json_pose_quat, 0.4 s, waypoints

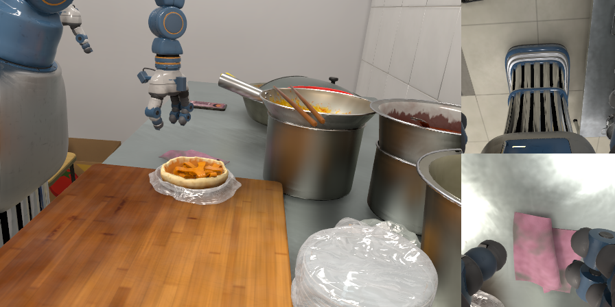R 170 -403 94, -4 -5 -100, 87 -49 -1, 46, tips 0 -36 117, 15 33 118, -15 33 118. L 447 -22 211, 0 0 -100, 0 -100 0, 115, tips 0 72 116, 15 -71 117, -15 -71 117. Camera -787 -608 360, 94 5 -34, 8 -99 8
{"right": {"position": [0.170, -0.403, 0.094], "rotation": [0.012, 0.863, 0.504, -0.027], "gripper": 0.046, "thumb": [0.000, -0.036, 0.117], "index": [0.015, 0.033, 0.118], "middle": [-0.015, 0.033, 0.118]}, "left": {"position": [0.447, -0.022, 0.211], "rotation": [0.000, 1.000, 0.000, 0.000], "gripper": 0.115, "thumb": [0.000, 0.072, 0.116], "index": [0.015, -0.071, 0.117], "middle": [-0.015, -0.071, 0.117]}}

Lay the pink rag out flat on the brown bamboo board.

{"right": {"position": [0.131, -0.435, 0.060], "rotation": [0.021, 0.863, 0.504, -0.027], "thumb": [0.000, -0.035, 0.117], "index": [0.015, 0.034, 0.118], "middle": [-0.015, 0.034, 0.118]}, "left": {"position": [0.447, -0.021, 0.211]}}
